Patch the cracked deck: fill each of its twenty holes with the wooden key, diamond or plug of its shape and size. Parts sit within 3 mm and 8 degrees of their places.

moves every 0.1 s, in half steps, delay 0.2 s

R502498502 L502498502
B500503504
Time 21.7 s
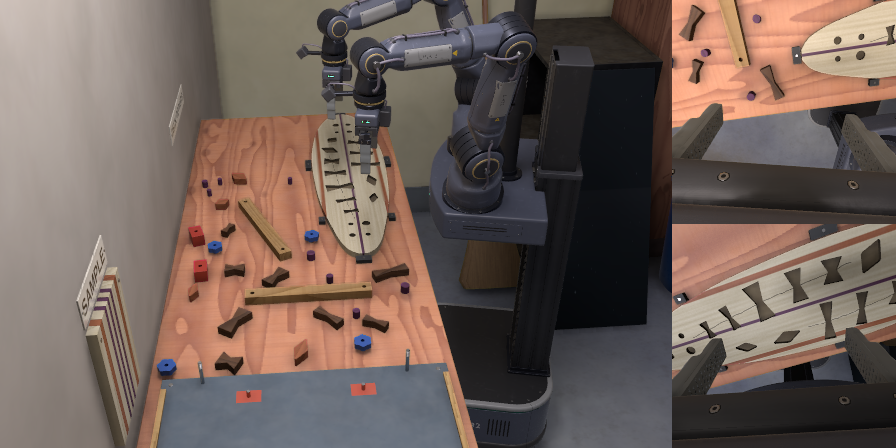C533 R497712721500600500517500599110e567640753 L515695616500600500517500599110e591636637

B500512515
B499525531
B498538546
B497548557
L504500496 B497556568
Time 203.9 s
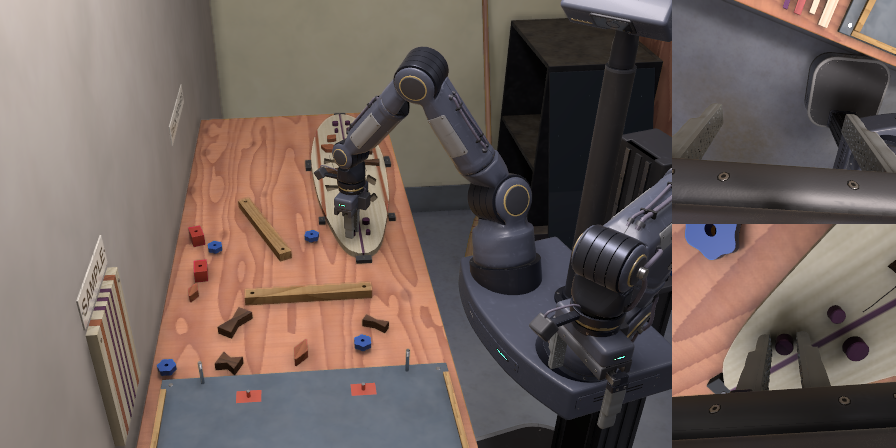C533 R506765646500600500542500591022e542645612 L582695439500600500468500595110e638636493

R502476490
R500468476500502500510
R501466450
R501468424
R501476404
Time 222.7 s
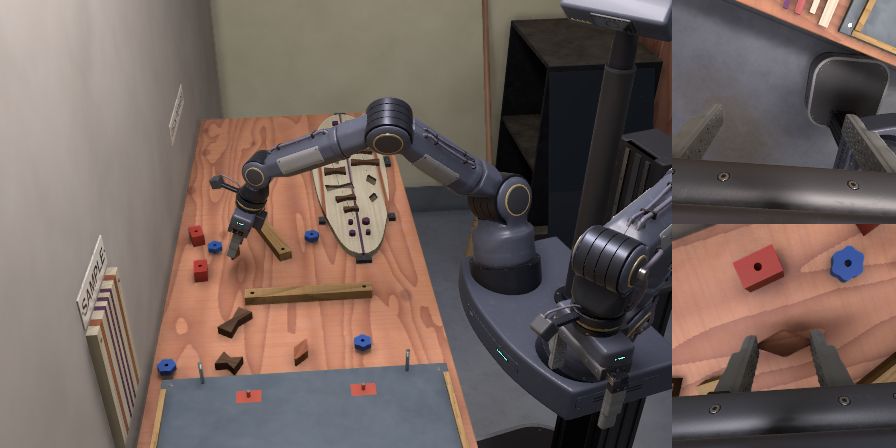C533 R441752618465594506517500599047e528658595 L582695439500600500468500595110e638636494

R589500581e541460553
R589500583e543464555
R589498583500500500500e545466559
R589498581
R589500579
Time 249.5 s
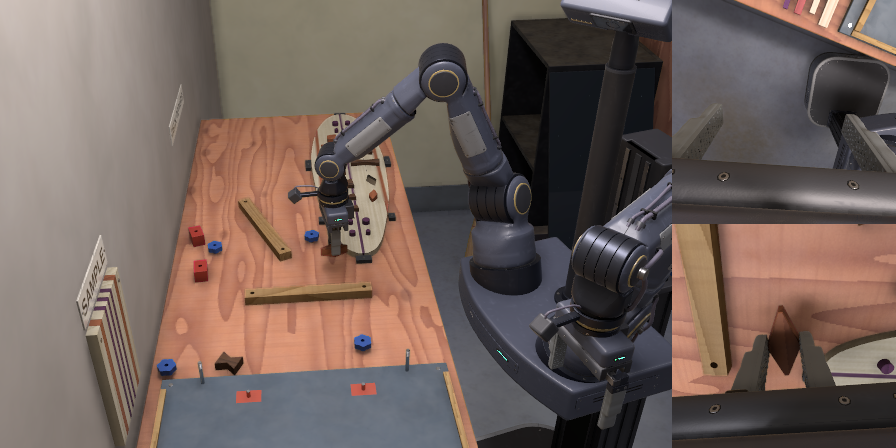C533 R496752616500600499487501599028e552640605 L582695439500600500468500595110e638636494

R527500594500540500500e500500526
R525498594500538500500
R525498596502538500500
R525500596502540500500
R525500594500540500500
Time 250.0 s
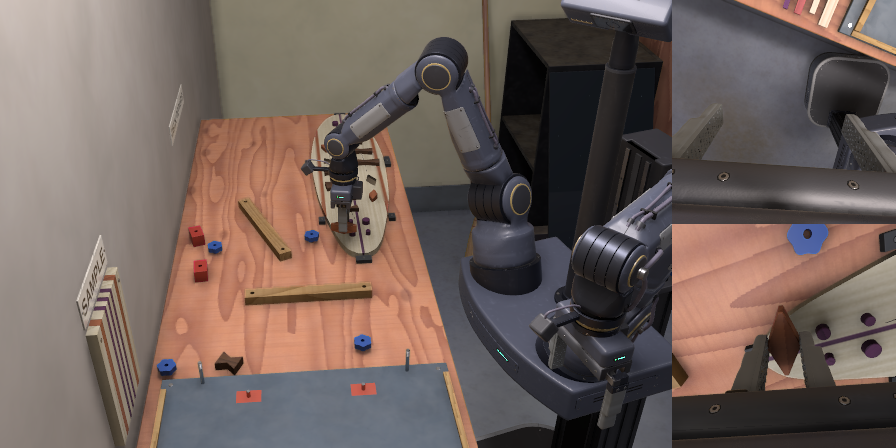C533 R502752641500600499522501598028e551640613 L582695439500600500468500595110e638636493

R527498594500540500500
R527498594500538500500
R525500592500538500500
R525500594500540500500
R525500594502540500500e468524528
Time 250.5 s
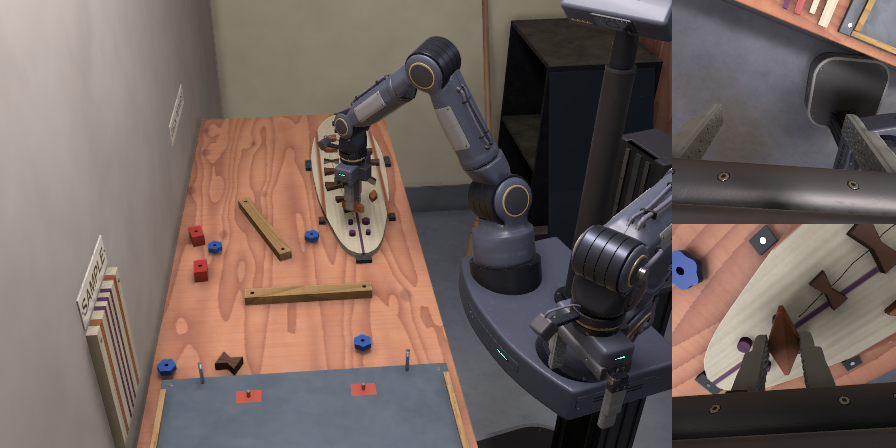C533 R508753665500600499555501584028e547643621 L582695439500600500468500595110e638636493

R525498594502540500500e466528529
R525498594500538500500e467532536
R527500594500538500500e469534544
R527502592500538500500e469538546
R525502592500540500500e471542548
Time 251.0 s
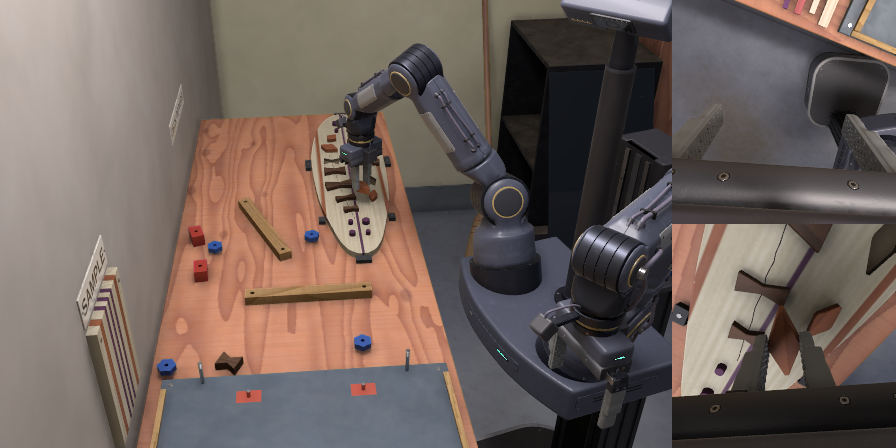C533 R514753690500600499580501559028e539651630 L582695439500600500468500595110e638636493

R525506592502540500500e475548552
R525512586502536502500e477550554
R521518574500530502500e481548552
R515522552500522500500
R510526532500514500500
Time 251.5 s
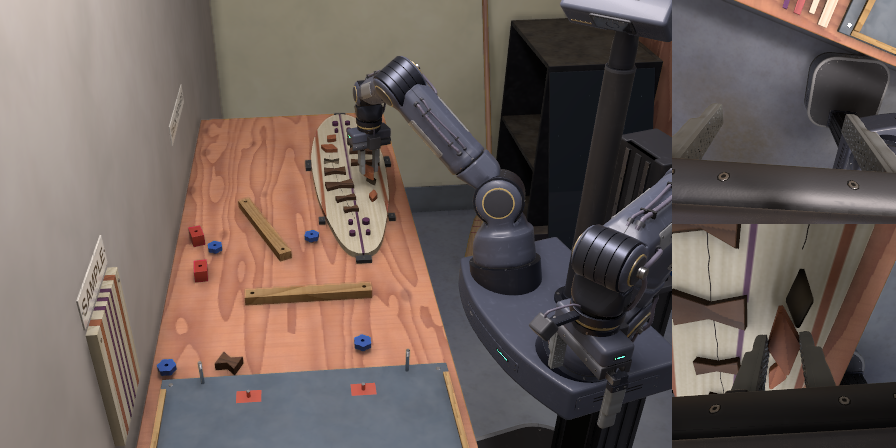C533 R520755712499600499595501530028e532663643 L582695439500600500468500595110e638636493

R504520514
R504510504502502500500
hold
R502500498
hold
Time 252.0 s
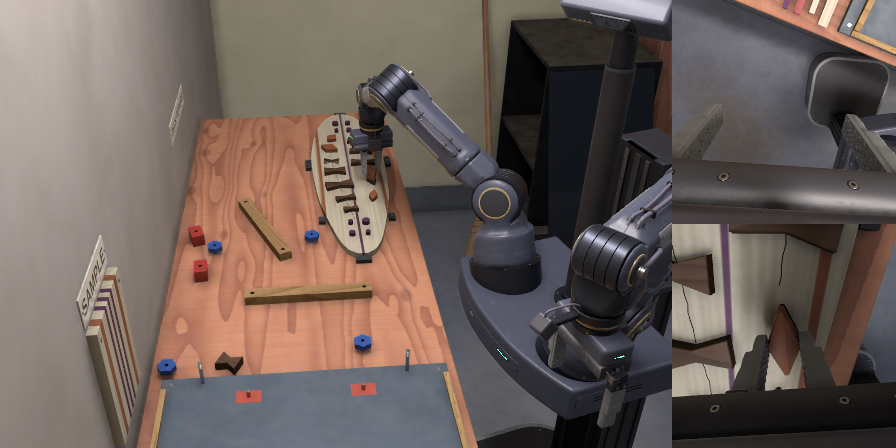C533 R521760717500600500597500524028e531667647 L582695439500600500468500595110e638636493

hold
hold
R502498498
R502498496
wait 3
R502504498
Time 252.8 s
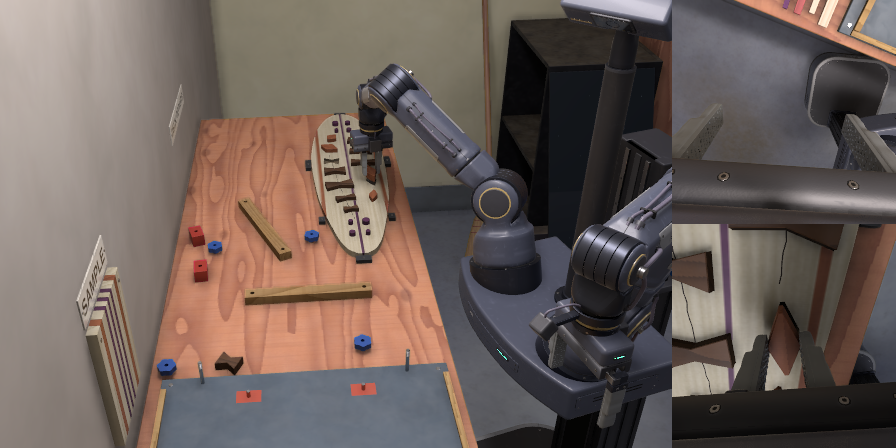C533 R521760716500600500597500524028e531667647 L582695439500600500468500595110e638636493

R504510498
R504514498
R502514500
R500514500
R502514500
R502512498
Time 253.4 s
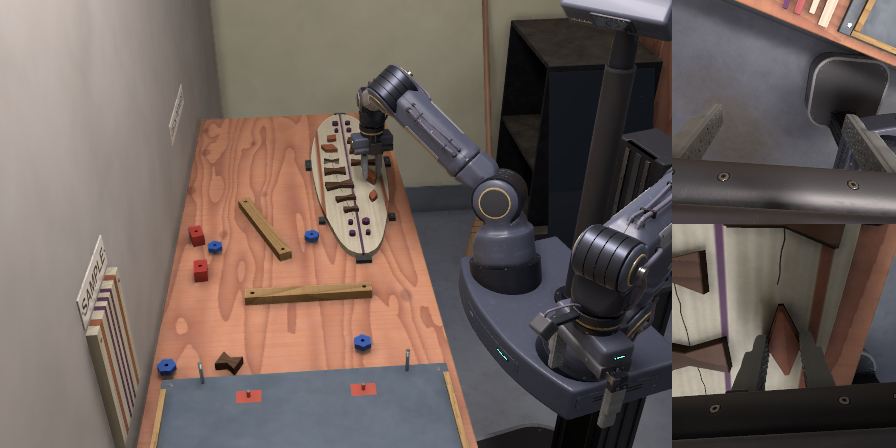C533 R521763716500600500597500524028e530669647 L582695439500600500468500595110e638636493

R502512498
hold
hold
R502520498
R502530498
R502534498498502500500
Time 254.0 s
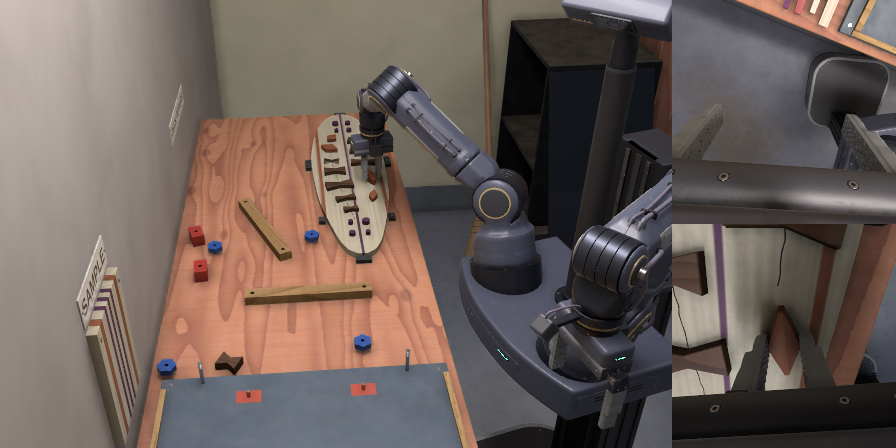C533 R521763716499600500597501524028e530669647 L583695439500600500468500595110e638636493

R502540498
R500544498
R500544498
hold
hold
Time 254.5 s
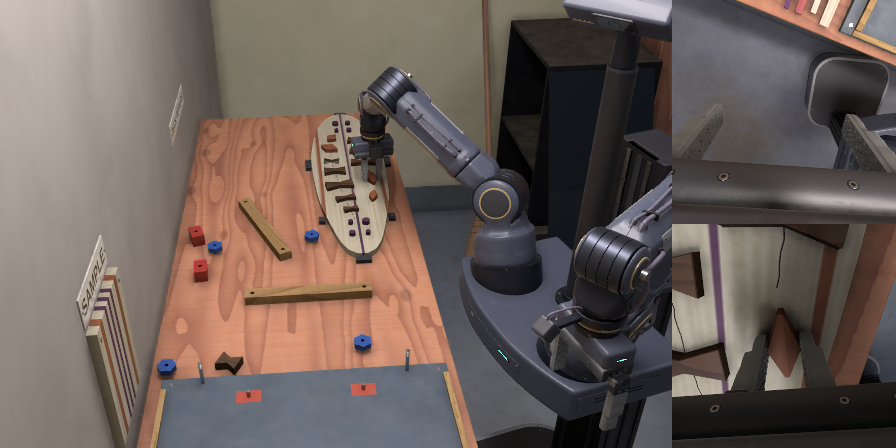C533 R521765716499600500597501523028e529670648 L583695438500600500468500595110e638636493

R500520498
R502504498498500498510
R502500498498500500508
hold
hold
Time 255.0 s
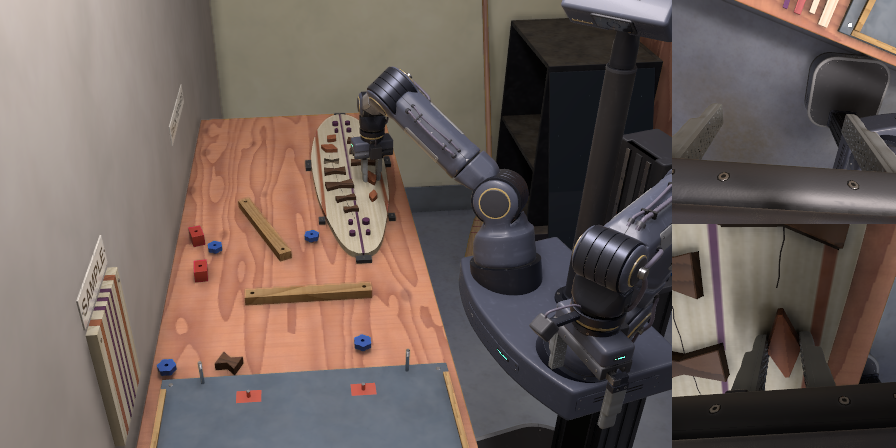C533 R521765716499600500597501523030e530669648 L582695439500600500468500595110e638636494

hold
hold
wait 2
R502496500
R502490500
R502480500500500500500
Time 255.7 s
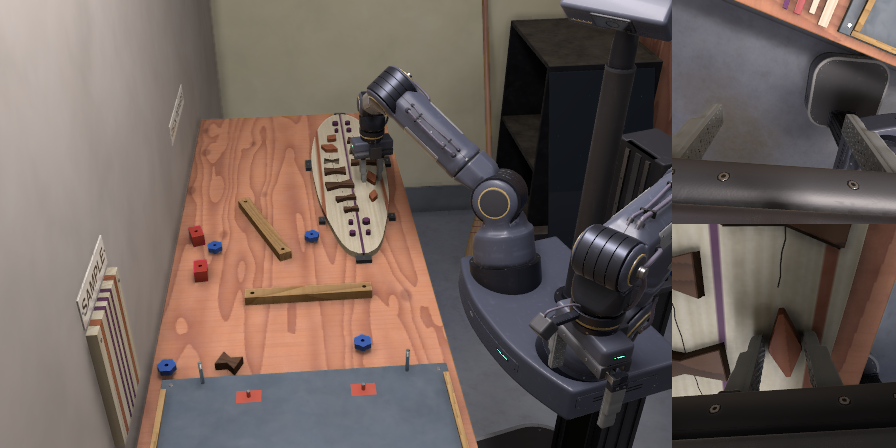C533 R521765716499600499597501523036e530669648 L582695439500600500468500595110e638636493

R502472500
R500468500
R500470500500500500464
R500478500
R502488500
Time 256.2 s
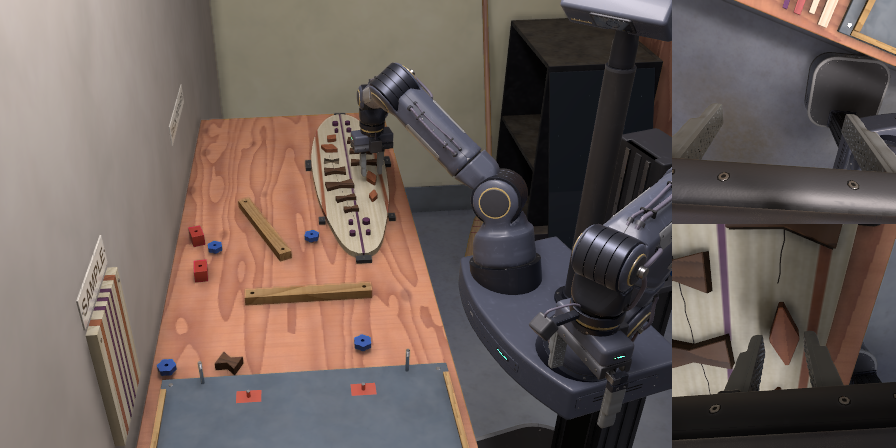C533 R521759716499600499597501523036e532666647 L582695439500600500468500595110e638636493

hold
R502498500
hold
hold
hold
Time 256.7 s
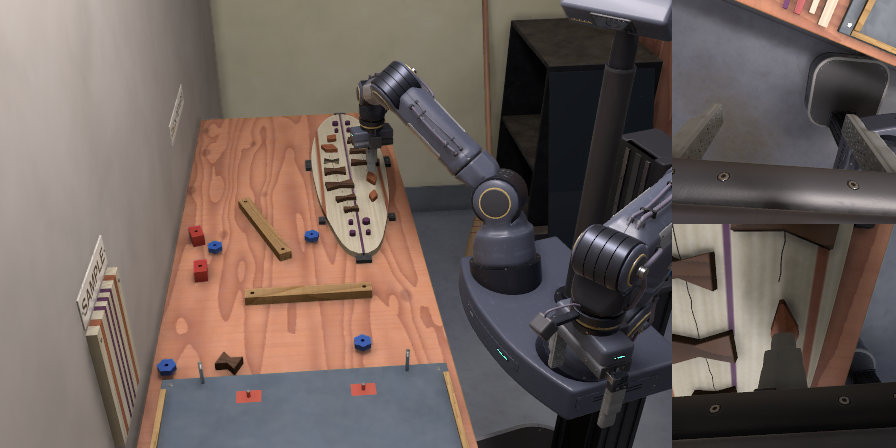C533 R521757716499600499597501523000e532666646 L582695439500600500468500595110e638636493

hold
R502508498
R502516498
R502520500e488514500
R502520500
R502520500
R502522500
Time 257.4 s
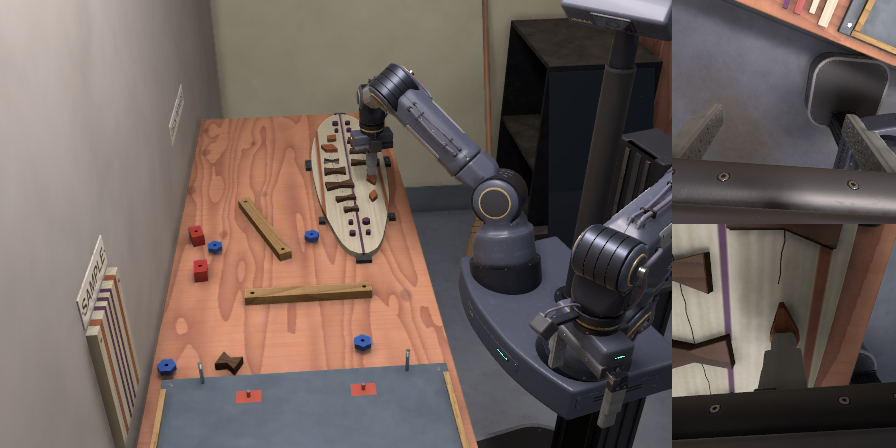C533 R521761716499600499597501523000e530668647 L582695439500600500468500595110e638636493

R502528500
R502536500500500498500
R502542500
R502544498
hold
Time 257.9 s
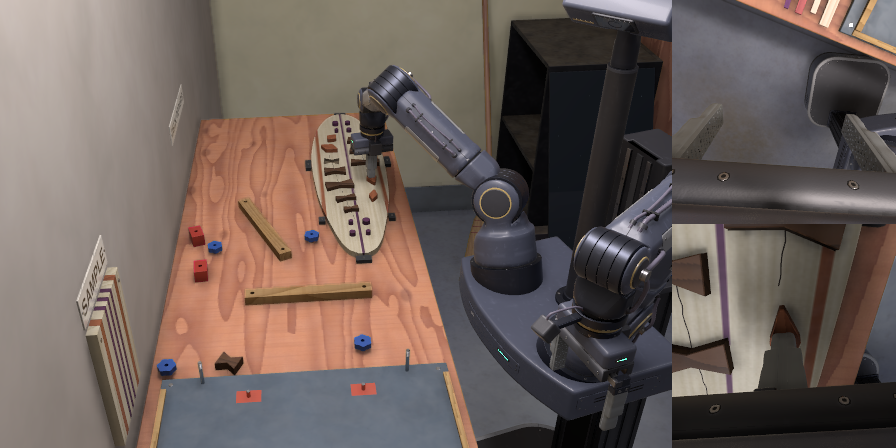C533 R521762716499600501597501523000e530669647 L583695438500600500468500595110e638636493

hold
R502516498
R502494498
R502490498
hold
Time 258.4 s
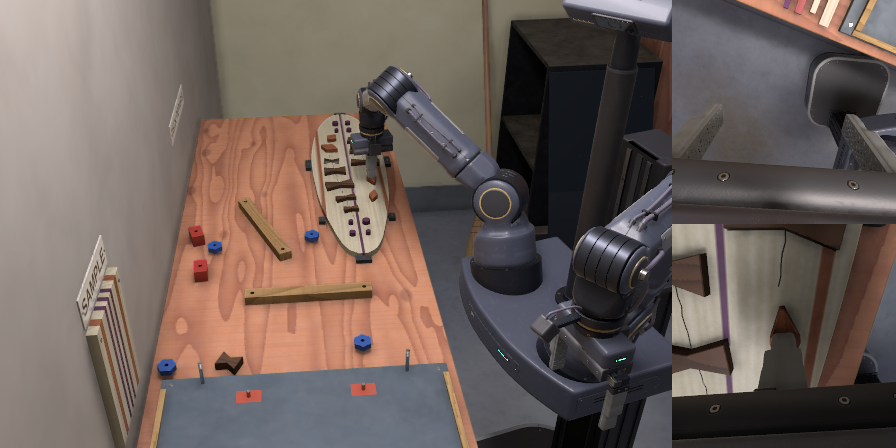C533 R521762716500600500597500523000e530669647 L582695439500600500468500595110e638636494

hold
hold
R502492500
R502488498
R498480490500496500500
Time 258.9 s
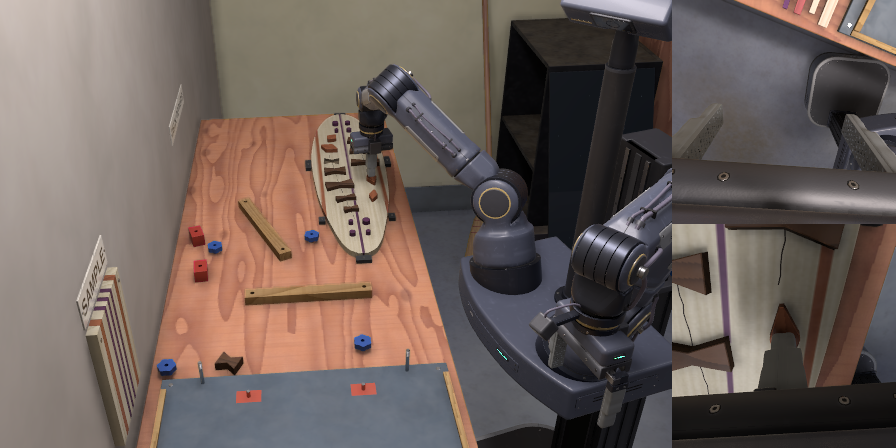C533 R521761716500600500597500523000e530668647 L582695439500600500468500595110e638636493

R492476480502492500500
R483476458502482502500
R473482434502474502540
R463488413502466502540
R457492403504460500540e513456434
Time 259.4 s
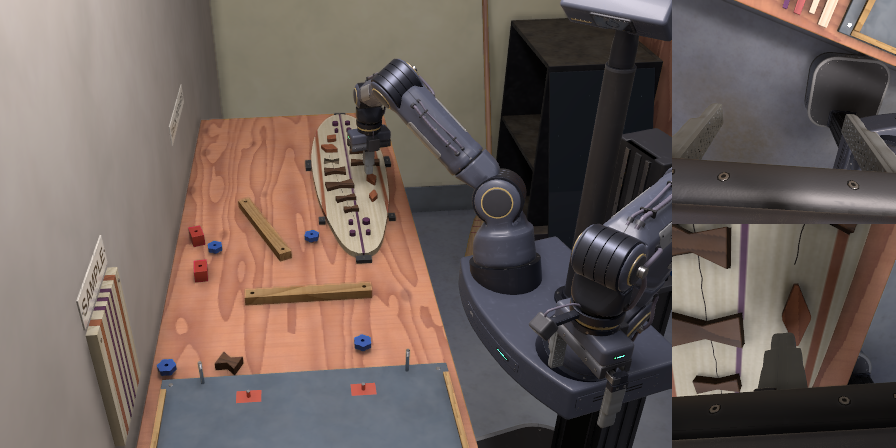C533 R517756708499600501594501534000e533661640 L582695439500600500468500595110e638636493

R456496397504458502540e515460434
R456496397504458502538
R458498399502460502500
R456498397502460502500
R456500399502460502500
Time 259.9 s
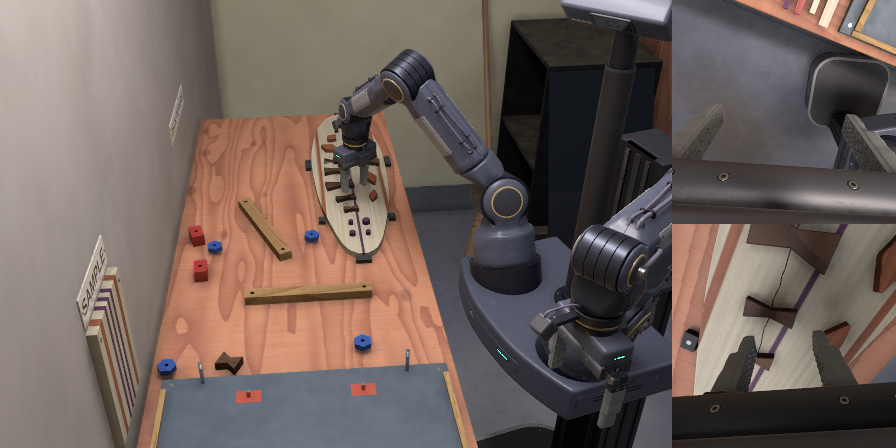C533 R506755682497600504576500565060e538650624 L582695439500600500468500595110e638636493

R456498399502460504500
R458498399502460504500
R456498397502460504500
R456500397502458504500
R456500397502458504500e503496460
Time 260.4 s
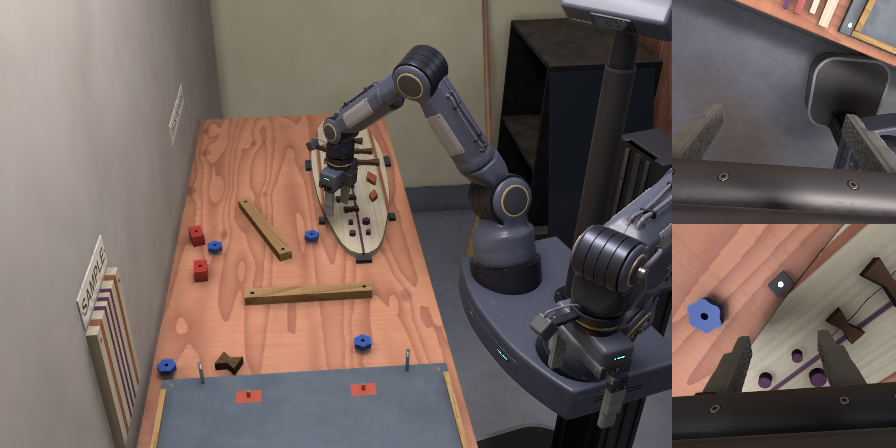C533 R494755656492600504548500588060e542645614 L582695439500600500468500595110e638636493

R456500397500460504500e501500460
R456498399500460504500
R456498397500458504500
R456498399500460504500
R456498399500460504500
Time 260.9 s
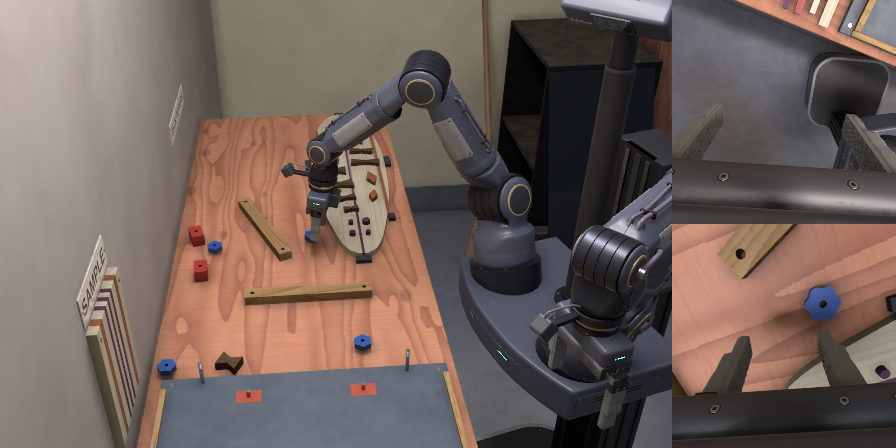C533 R482755629488599502512500599060e543645605 L582695439500600500468500595110e638636494

R456500399500460504500
R458498399498460504500
R456498397498460504500
R458498399498460504500
R456500395498460504500
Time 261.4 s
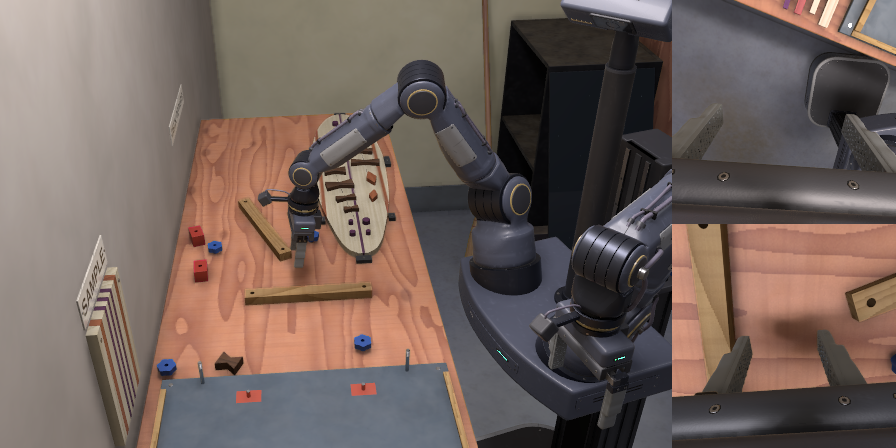C533 R471755603485599497477500597060e540648597 L582695439500600500468500595110e638636494

R456498397498460506500e477526464
R456498397498458504500
R458498397498458504500
R456500397496460504500
R458498397496460504500
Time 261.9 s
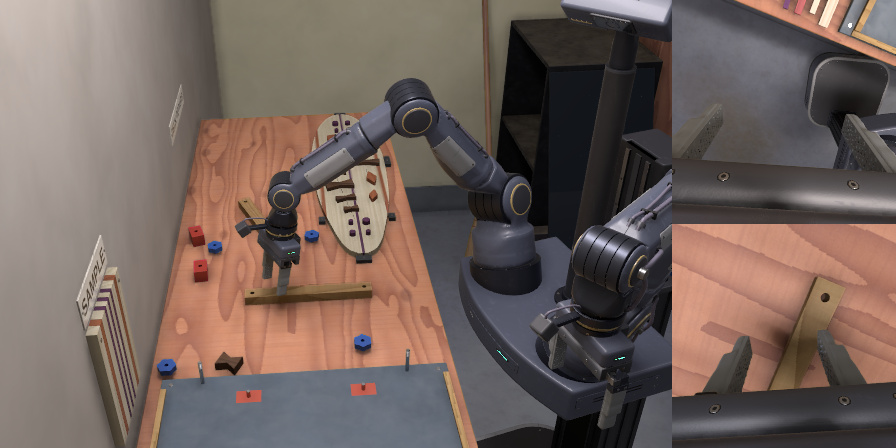C533 R459755576485598490443500582060e534655588 L582695439500600500468500595110e638636494

R458498395496458504500
R458500399496460504500
R458502399496460504500
R459504403496462502500
R463506411496466502500
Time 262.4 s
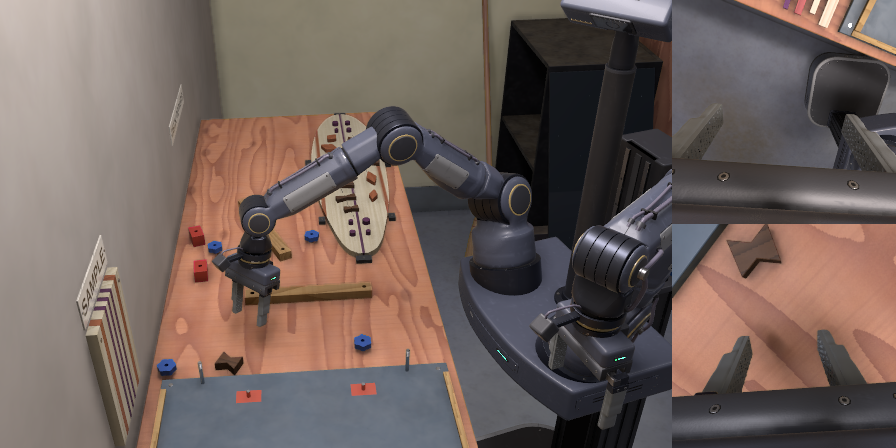C533 R448755549487598482417500556060e525668581 L582695439500600500468500595110e639636494

R471510432496472502500
R481512454498480502500
R490510478498490502500
R498506492
R500502500
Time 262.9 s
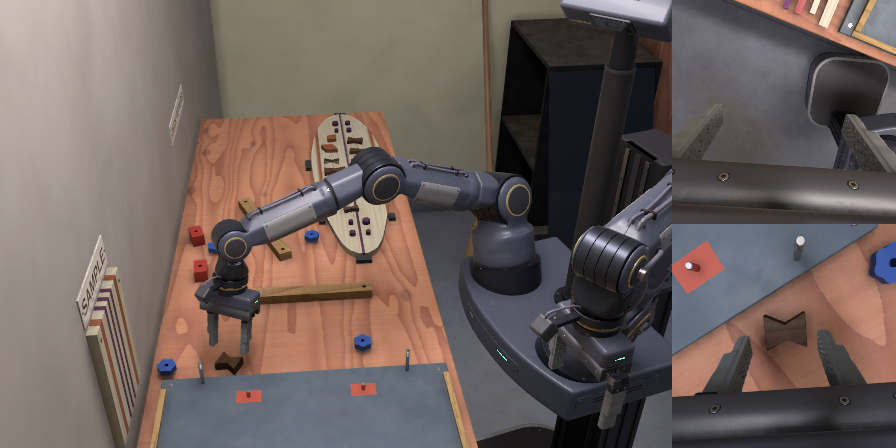C533 R441758533491597478407500537060e517684575 L582695439500600500468500595110e639636494

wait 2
R502498502
hold
R502504502
R500512502
R500526504
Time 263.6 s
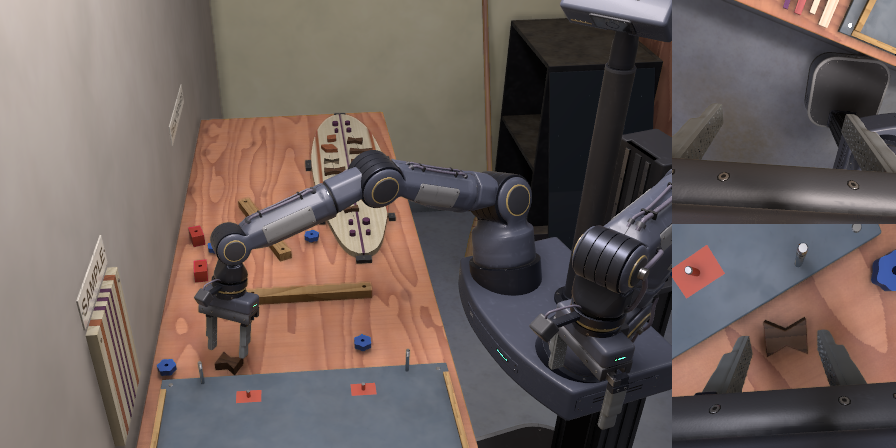C533 R441759532491597478407500537060e517684575 L582695439500600500468500595110e639636494

R500534504500502500500
R502530504
R502518502
R502506502
hold
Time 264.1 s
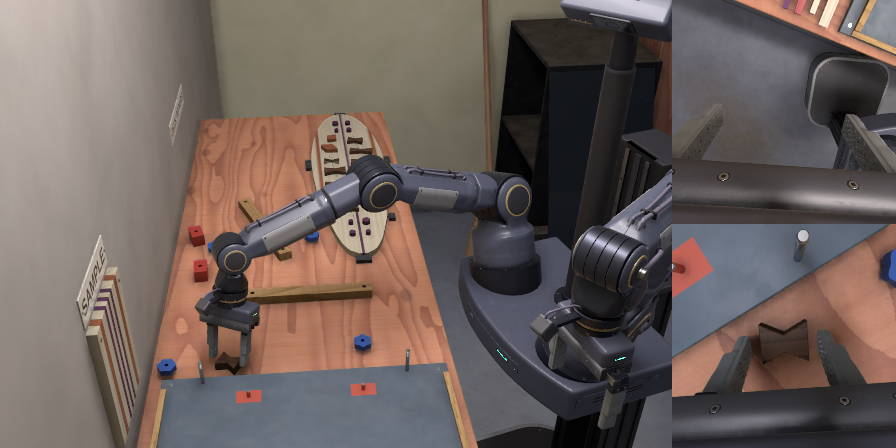C533 R441765533491597478407500538060e516687575 L582695439500600500468500595110e639636494

R502498502500500500472
hold
hold
hold
hold
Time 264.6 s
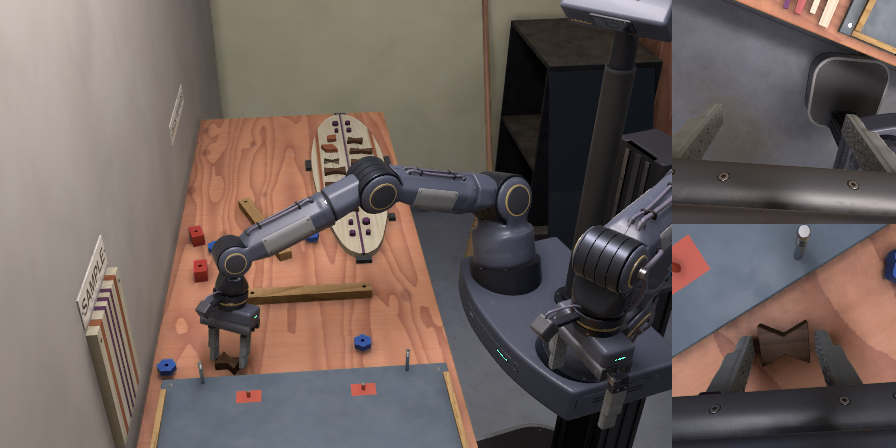C533 R441766533491597478407500538044e516687575 L582695439500600500468500595110e639636494

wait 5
R502498504
hold
hold
hold
R502494504
R502484506
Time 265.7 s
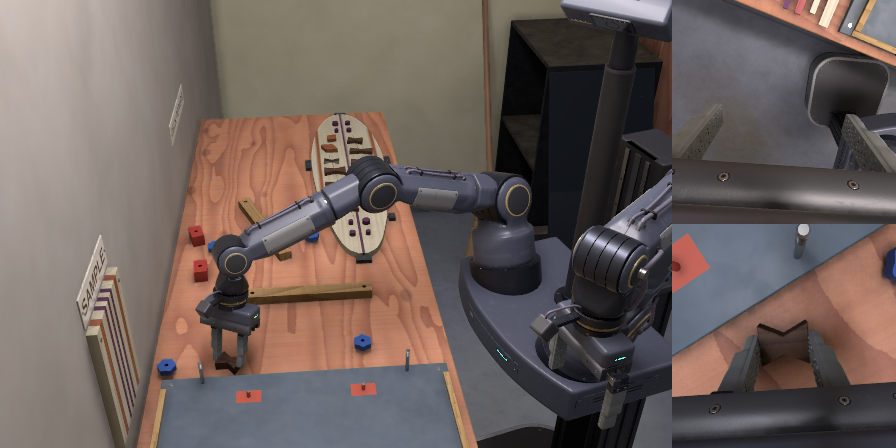C533 R441766533491597478407500538043e516687575 L582695439500600500468500595110e639636494

R504466514500504500500
R508452526500510500500e516460506
R513446554500520500500e526436516
R519448578500528500500
R523462596500536500500
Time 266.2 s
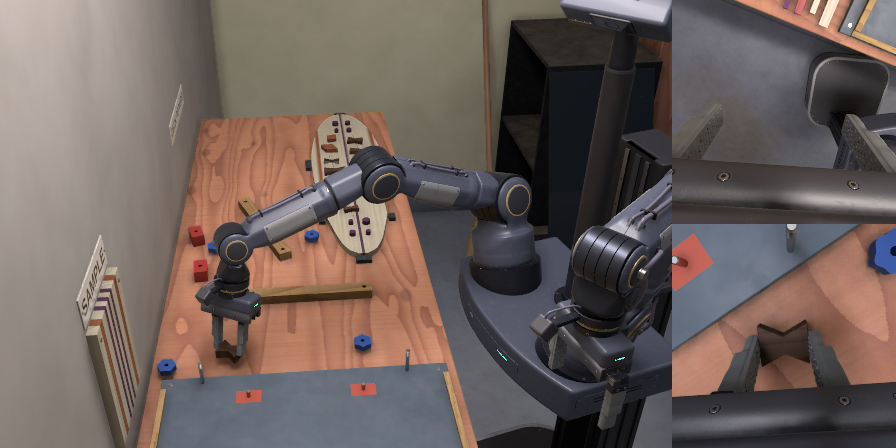C533 R442758539489597479410500544043e519678577 L582695439500600500468500595110e639636494

R524478606500538500500
R526490608500540500500
R524494608500540500500
R524496608500540500500
R526498612500540500500
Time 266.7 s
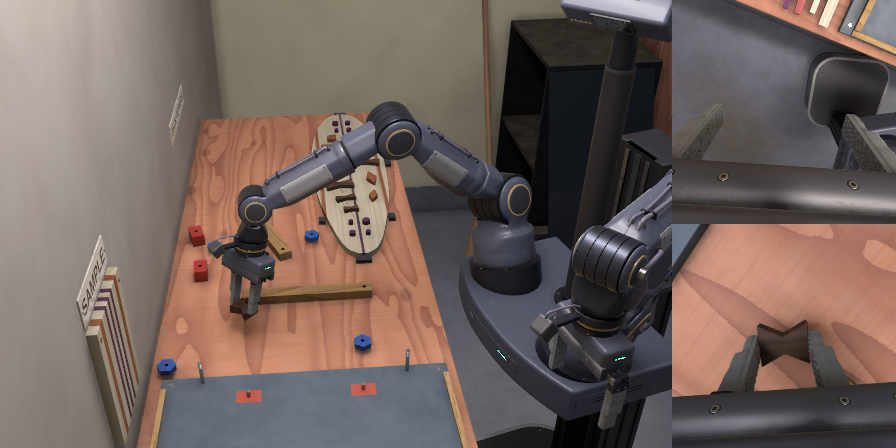C533 R448752565482597483430500572043e528661588 L582695439500600500468500595110e639636494

R526498610502540500500e524470526
R526498608502540500500e520476520
R526498606500540500500
R526500610500542500500
R526500610500542498500
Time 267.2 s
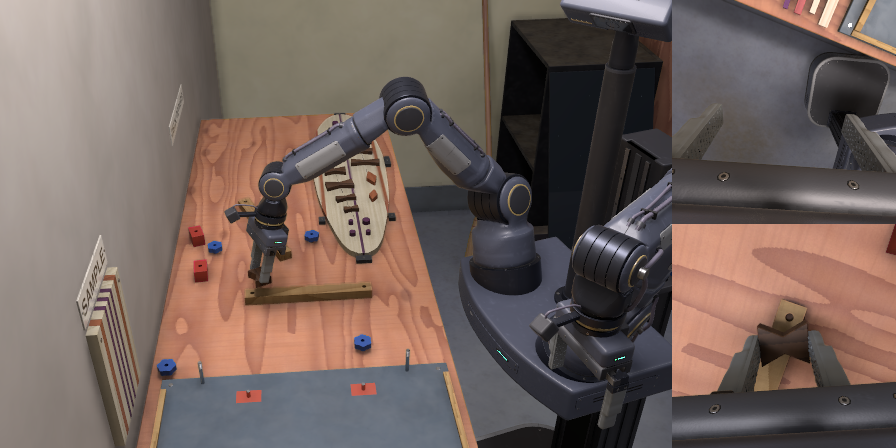C533 R454752593477597490461500592043e534653596 L582695439500600500468500595110e638636494

R526498608500540500500
R528498608500540500500
R528498610500540500500
R528500608500540500500
R528498608500540500500e498500518
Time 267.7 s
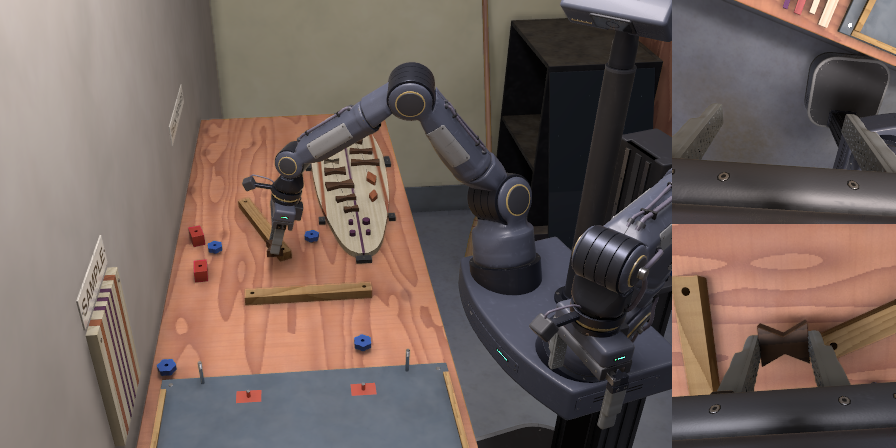C533 R461752621476597499496500600043e536649604 L582695439500600500468500595110e638636494

R528498608502540500500e494504516
R528498610502542500500e492506522
R528500610500542500500e490510526
R528498608500540500500
R528498608500540500500
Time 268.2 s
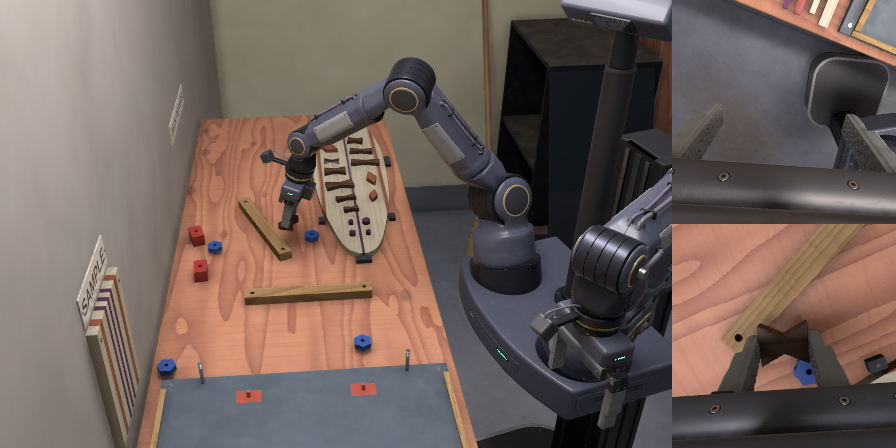C533 R468752649477597508533500595043e535650610 L582695439500600500468500595110e638636494

R528498610500540500500
R528500608500540500500
R530500608502540500500
R530498606502540500500
R530498604500540500500
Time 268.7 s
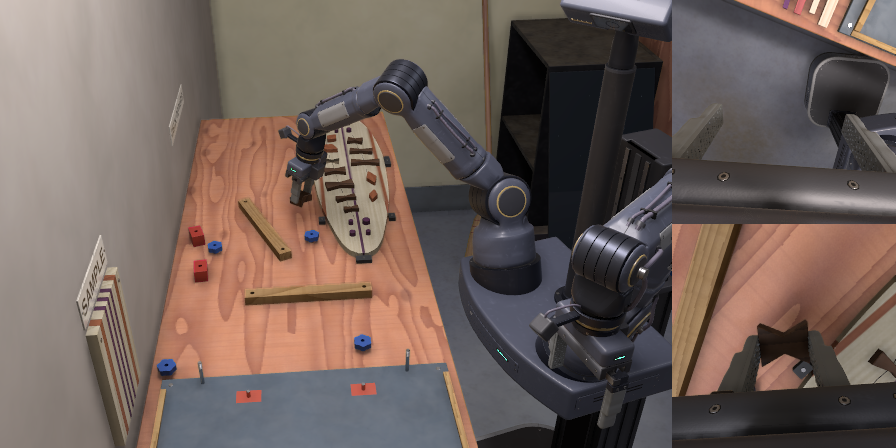C533 R474752677481597516564500577043e531655619 L582695439500600500468500595110e638636494

R530498610500542502500
R528500608500542502500
R528498606500540500500e473548548
R530498606500540500500e475554552
R530498608502540500500
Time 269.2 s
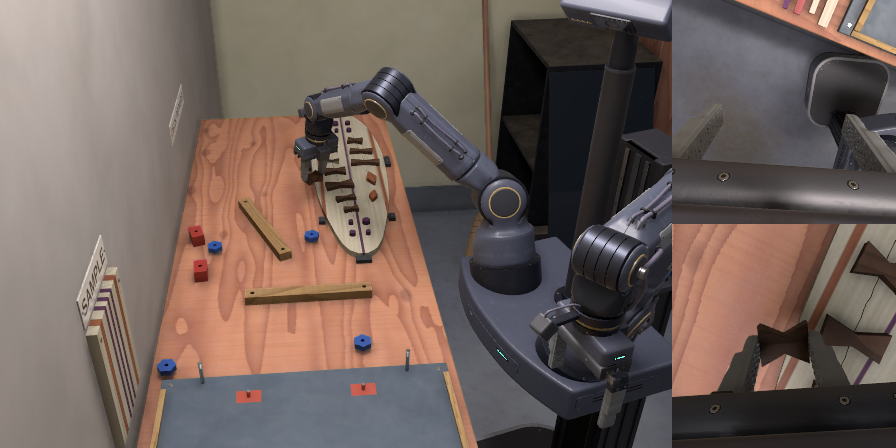C533 R481752705488597521587500549043e525664630 L582695439500600500468500595110e638636494

R532500607502540500500
R530502604500540502500
R530504604500540502500
R527510596500536502500
R525516584502532500500
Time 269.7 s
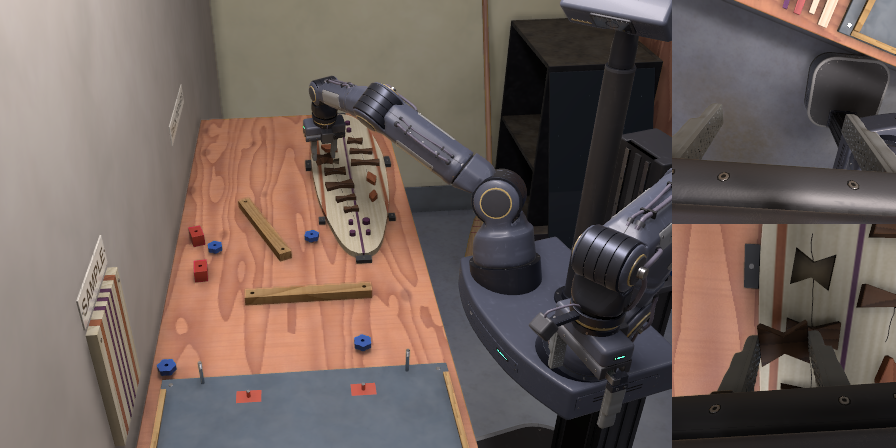C533 R489753732496597524599500515043e523681649 L582695439500600500468500595110e638636494

R519520560502524500500
R509520534500514502500
R504516514
R504510504
R502502500502500500500
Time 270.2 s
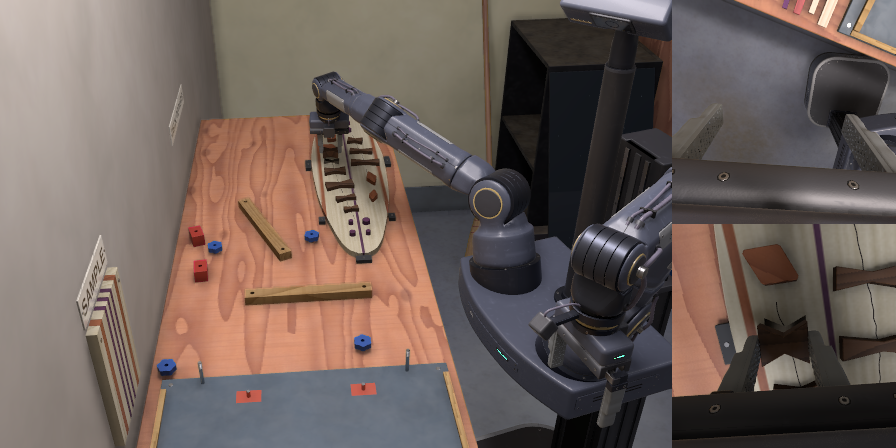C533 R492758746501597524600500496043e527694662 L582695439500600500468500595110e638636493

hold
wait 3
R502498498
R502496496
R502496496
hold
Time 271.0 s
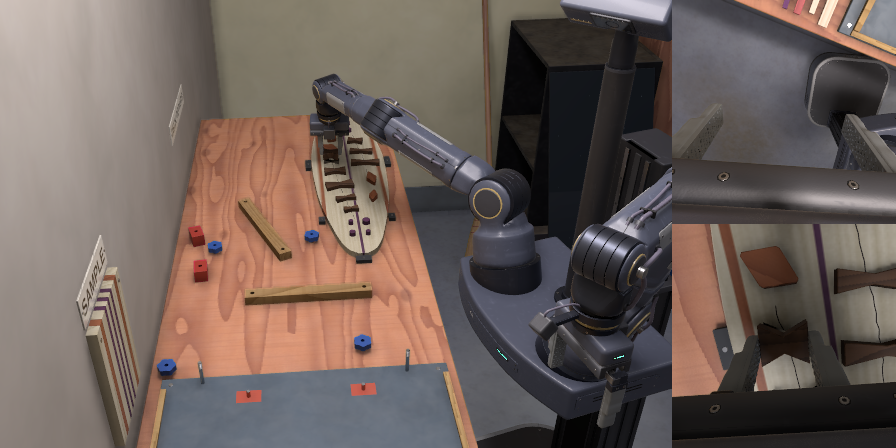C533 R492759746501597524600500496043e526694662 L582695439500600500468500595110e638636493

hold
R504506498498500500500
R506512498
R506516498
R502512498
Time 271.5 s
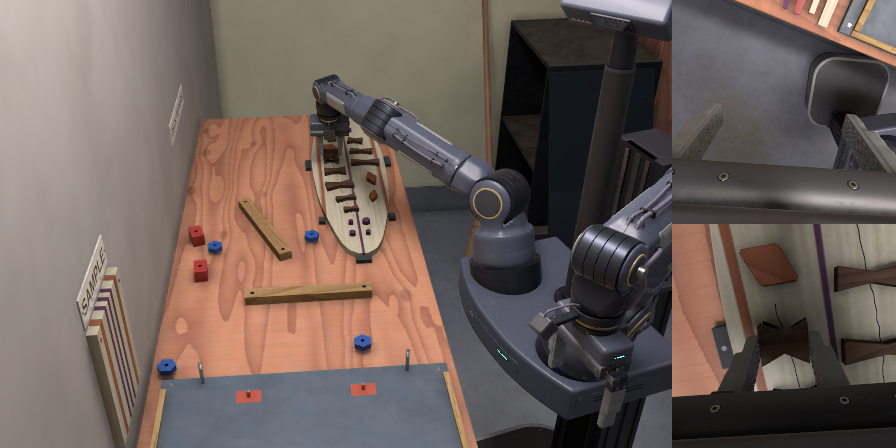C533 R493760746501597524600500496043e526695662 L582695439500600500468500595110e638636493

R502516500
R502518502
R502514502
hold
hold
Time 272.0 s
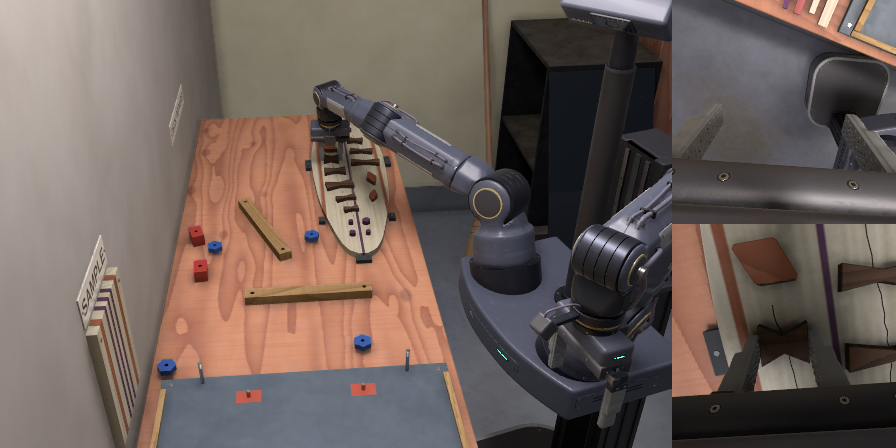C533 R493764746501597524600500496043e526697662 L582695439500600500468500595110e638636493

R502510500
R502518500
R502522502
R502528502
hold
hold
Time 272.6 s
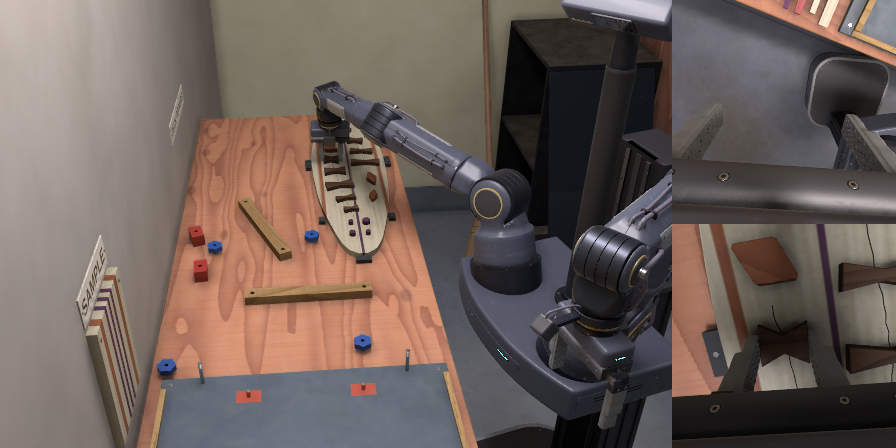C533 R493764746501597524600500496043e526697663 L583695439500600500468500595110e638636493

hold
R502514500
R502500498498500500510
R502498498498500500508
hold
hold
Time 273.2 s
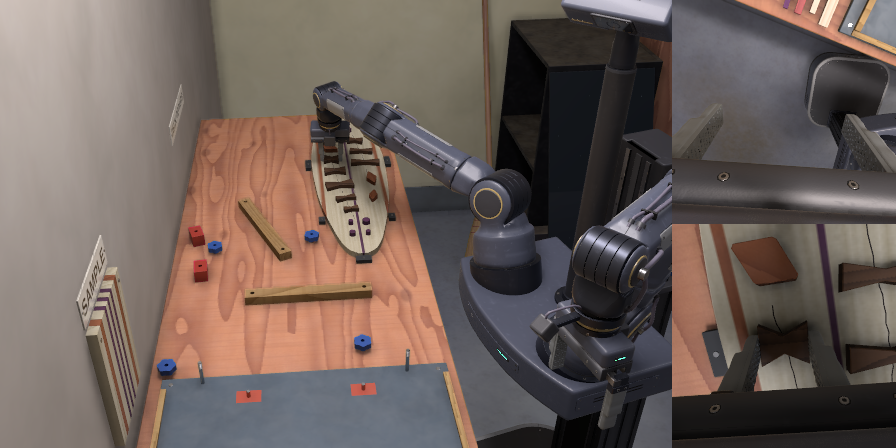C533 R493764746501597524600500496043e526696662 L582695439500600500468500595110e638636493

hold
hold
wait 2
R502490498
R502480498500500500540
R504458498500500500540
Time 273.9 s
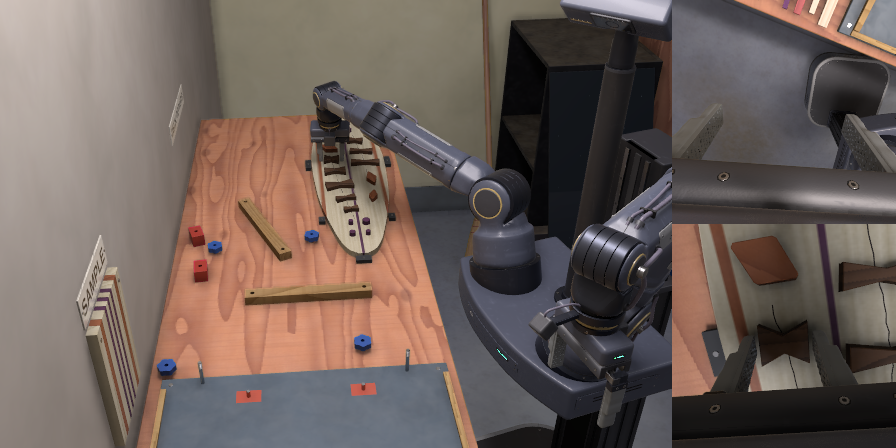C533 R493764746501597523600500496051e526696662 L582695439500600500468500595110e638636493

R504434498500500500540
R506408494498500500540
R508392488496500500540e516464498
R518392476492500502529
R527400460488500502500
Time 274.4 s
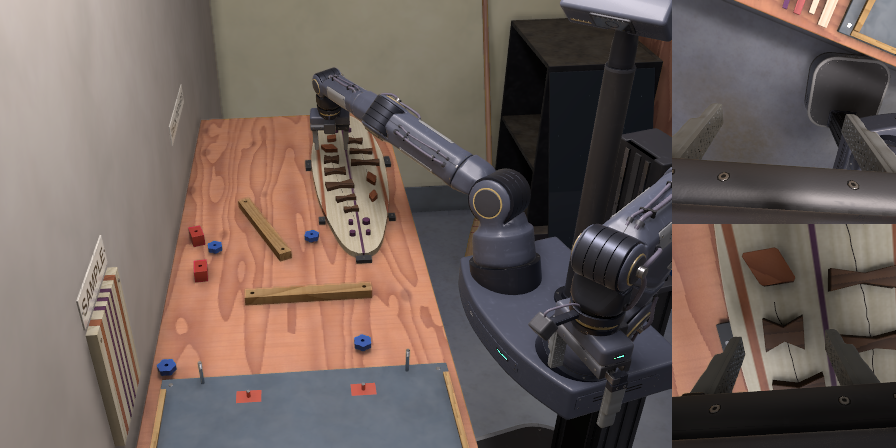C533 R493752745501597523600500496081e528691662 L582695439500600500468500595110e638636493

R539426443482500502500
R545452429476500502500
R545478431476500500500
R539490441480500500500
R527498462486500500500
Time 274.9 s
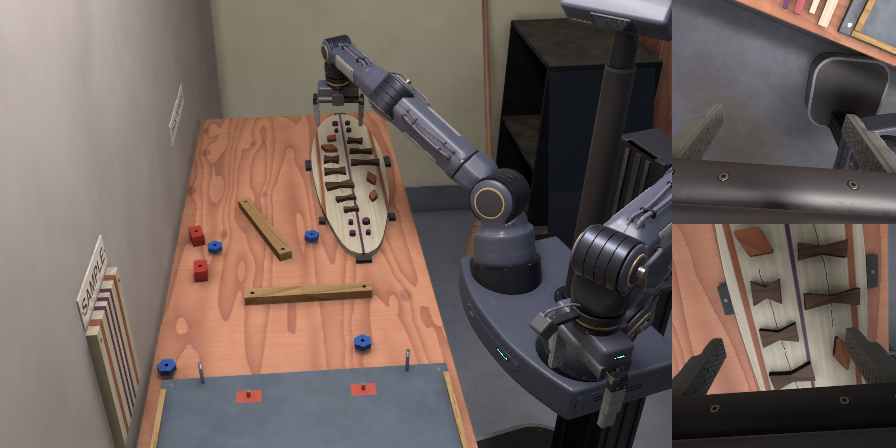C533 R501730732500600508600501496110e532673655 L582695439500600500468500595110e638636493

R514498480
hold
hold
hold
hold
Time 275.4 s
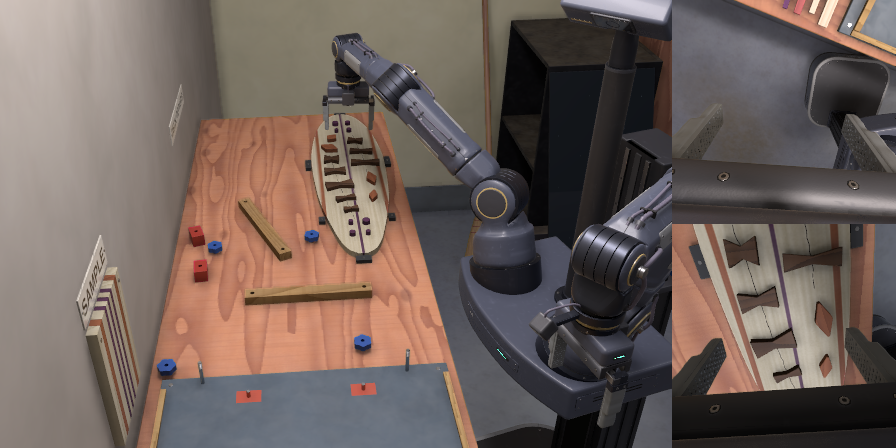C533 R506729726500600500600500496110e533669652 L582695439500600500468500595110e638636493

hold
R504500500
hold
hold
hold
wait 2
